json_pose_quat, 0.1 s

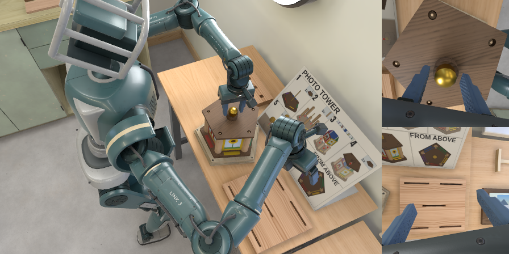R 445 -411 268, 34 -15 -93, 24 -94 24, 96. L 401 -105 193, 0 -1 -100, -99 15 0, 49. Base. Camera 24 -649 1052, 20 52 -83, 93 -38 -1
{"right": {"position": [0.445, -0.411, 0.268], "rotation": [0.102, 0.971, 0.142, 0.161], "gripper": 0.096}, "left": {"position": [0.401, -0.105, 0.193], "rotation": [0.002, 0.650, -0.760, 0.003], "gripper": 0.049}, "base": [0.000, 0.000, 0.000]}

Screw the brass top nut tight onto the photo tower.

{"right": {"position": [0.444, -0.410, 0.268]}, "left": {"position": [0.402, -0.104, 0.214], "rotation": [0.002, 0.652, -0.758, 0.003]}}
